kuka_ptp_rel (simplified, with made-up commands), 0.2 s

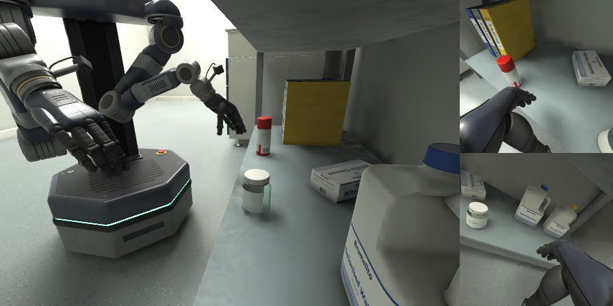R joints -8 24 2 107 18 -93 -13, 494 -84 221, 3 13 -99, 88 47 9, 96, tips 15 -12 123, 21 106 124, 4 106 125, -13 107 122, -28 104 102. L joints -93 39 116 134 -51 -76 68, 328 320 179, 45 -4 -89, 21 -97 14, 96, tips 15 12 123, 21 -106 124, 4 -106 125, -13 -107 122, -28 -104 102. Torso joints 109. Camera 927 -91 374, -78 52 -36, 56 83 -1

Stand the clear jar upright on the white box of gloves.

R: PTP_REL {A1 1.82, A2 0.49, A3 1.36, A4 -0.10, A5 -0.29, A6 -0.51, A7 -0.09}
L: PTP_REL {A1 0.56, A2 2.54, A3 2.69, A4 -2.31, A5 5.75, A6 9.75, A7 -5.83}
SET_torso({t1 -2.4})
